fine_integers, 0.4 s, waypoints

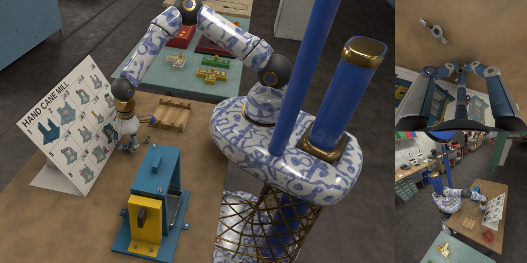R 410 330 20, -1 -1 -100, -34 94 -1, 13, tips 0 -14 147, 11 7 145, -13 9 146. Base. Camera -218 883 807, 40 -65 -65, -81 -58 8
40958,32999,2000,5336,-30868,122,1271,0,-1426,14673,1130,726,14539,-1260,882,14606,0,0,0

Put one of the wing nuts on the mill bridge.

39341,34076,7720,5344,-30871,123,31,0,-227,14173,511,137,14128,-362,-320,14005,-14,15,-1
